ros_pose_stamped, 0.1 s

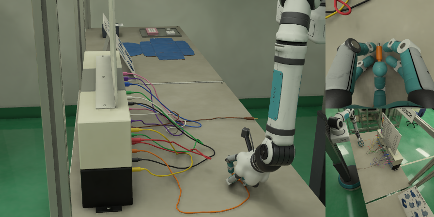R 352 199 16, 16 -74 -66, -69 39 -61, 28, tips 0 -24 147, 23 -8 147, 12 16 142, 13 -17 93, -19 -6 144. Base. Camera 748 1464 716, -12 -93 -35, -99 13 0
pose: {position: {x: 0.3522, y: 0.1986, z: 0.0161}, orientation: {x: 0.373, y: -0.830, z: 0.406, w: 0.085}}
gripper: {position: 0.0279}
thumb: {thumb_x: 0.0000, thumb_y: -0.0244, thumb_z: 0.1469}
index: {index_x: 0.0226, index_y: -0.0080, index_z: 0.1468}
middle: {middle_x: 0.0124, middle_y: 0.0158, middle_z: 0.1423}
ring: {ring_x: 0.0128, ring_y: -0.0172, ring_z: 0.0934}
little: {little_x: -0.0192, little_y: -0.0055, little_z: 0.1444}
base: {forward: 0.0000, left: 0.0000, turn_left: 0.000}

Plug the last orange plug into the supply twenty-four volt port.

pose: {position: {x: 0.3525, y: 0.1982, z: 0.0138}, orientation: {x: 0.392, y: -0.820, z: 0.409, w: 0.076}}
gripper: {position: 0.0281}
thumb: {thumb_x: 0.0000, thumb_y: -0.0245, thumb_z: 0.1469}
index: {index_x: 0.0227, index_y: -0.0080, index_z: 0.1467}
middle: {middle_x: 0.0124, middle_y: 0.0156, middle_z: 0.1423}
ring: {ring_x: 0.0125, ring_y: -0.0173, ring_z: 0.0937}
little: {little_x: -0.0241, little_y: -0.0076, little_z: 0.1453}
